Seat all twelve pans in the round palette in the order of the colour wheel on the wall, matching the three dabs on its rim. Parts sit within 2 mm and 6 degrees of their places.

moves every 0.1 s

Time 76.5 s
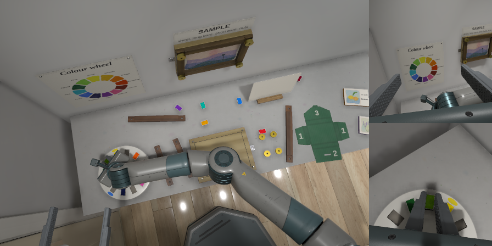C576 R420792284456585528554500584018e534727273 L437685243502521598600494499128e485603192

R504498501
hold
hold
hold
hold
R501502499
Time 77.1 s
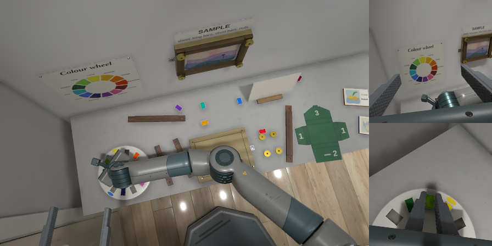C576 R421791285456585528554500584018e535727273 L437685243502521598600494499128e485603192

R501504499
R501507499500501500500
R501506500
R502506500
R502504500
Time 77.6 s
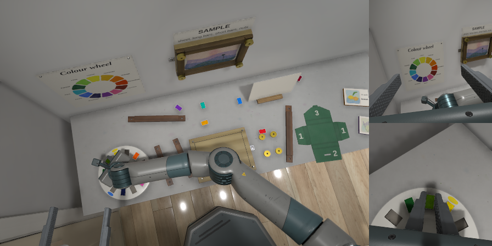C576 R421794284457586528554500584018e535729272 L437685243502521598600494499128e485603192

hold
hold
R501500500
hold
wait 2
R502499499500500500510
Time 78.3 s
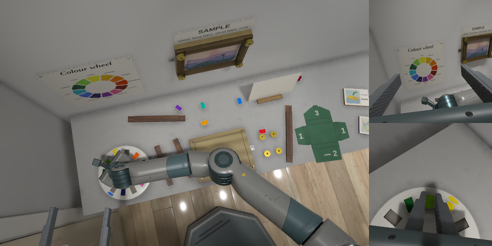C576 R421795285457585529554500584018e535729272 L437685243502521598600494499128e485603192

R502499499500500500508
hold
hold
R502494500
R502487501
R508478506
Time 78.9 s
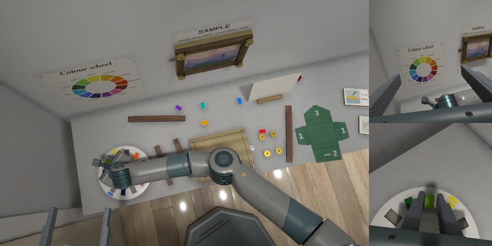C576 R421794284457585529554500584026e535729272 L437685243502521598600494499128e485603192

R520472515
R533473526500501501508
R545478536
R552484543
R555489545500501500500
